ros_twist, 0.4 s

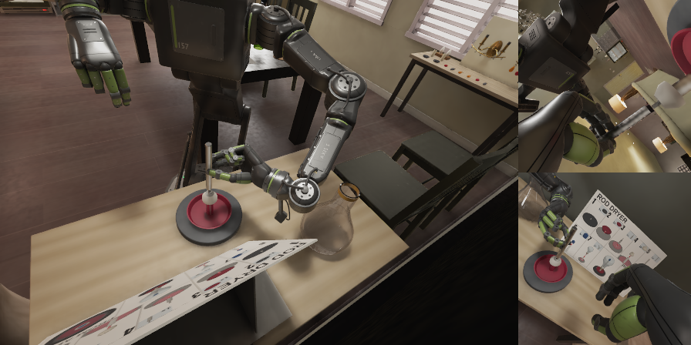R 445 -54 1088, 0 -1 -100, 74 67 -1, 19, tips 15 30 124, 24 64 125, 6 64 125, -10 40 66, -21 39 59. L 478 157 966, 29 -96 0, 96 29 3, 9, tips 15 -35 124, 23 -59 125, 5 -58 125, -10 -43 56, -22 -41 51. Base. Camera 869 276 1379, -70 -1 -71, -15 98 13

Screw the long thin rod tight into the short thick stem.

right_twist: {linear: {x: 0.000, y: 0.000, z: 0.000}, angular: {x: 0.00, y: 0.00, z: 0.00}}
right_gripper: {position: 0.020}
right_thumb: {thumb_x: 0.000, thumb_y: 0.000, thumb_z: 0.000}
right_index: {index_x: 0.000, index_y: 0.000, index_z: 0.000}
right_middle: {middle_x: 0.000, middle_y: 0.000, middle_z: 0.000}
right_ring: {ring_x: 0.000, ring_y: 0.000, ring_z: 0.000}
right_little: {little_x: 0.000, little_y: 0.000, little_z: 0.000}
left_twist: {linear: {x: 0.003, y: 0.002, z: -0.016}, angular: {x: 0.00, y: 0.00, z: 0.00}}
left_gripper: {position: 0.000}
left_thumb: {thumb_x: 0.000, thumb_y: 0.000, thumb_z: 0.000}
left_index: {index_x: 0.000, index_y: 0.000, index_z: 0.000}
left_middle: {middle_x: 0.000, middle_y: 0.000, middle_z: 0.000}
left_ring: {ring_x: 0.000, ring_y: 0.000, ring_z: 0.000}
left_little: {little_x: 0.000, little_y: 0.000, little_z: 0.000}
cmd_vel: {linear: {x: 0.000, y: 0.000}, angular: {z: 0.000}}
